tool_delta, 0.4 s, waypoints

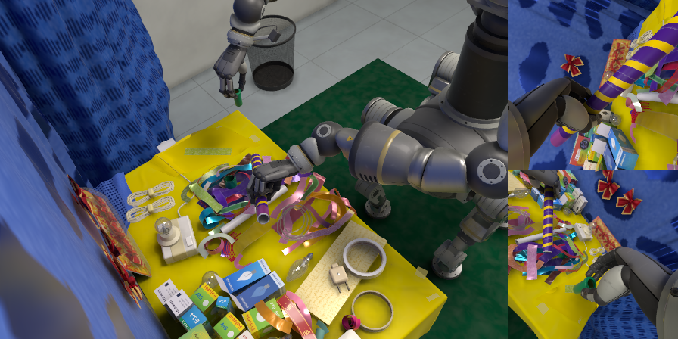R -122 682 820, -1 100 0, -63 -1 -78, 18, tips 13 23 104, 20 53 105, 5 54 105, -9 36 47, -18 35 43. L -75 746 523, -38 78 -50, 91 42 -4, 0, tips 12 -32 103, 20 -46 104, 4 -43 104, -8 -36 48, -18 -35 43. Camera 879, -9 77 63, 99 11 0

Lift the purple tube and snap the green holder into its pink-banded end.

R543549440499499477485t501517494i499494498m500489495r500500500l500500500 L468487475499467515499t501488496i499506498m500504498r500500500l500500500
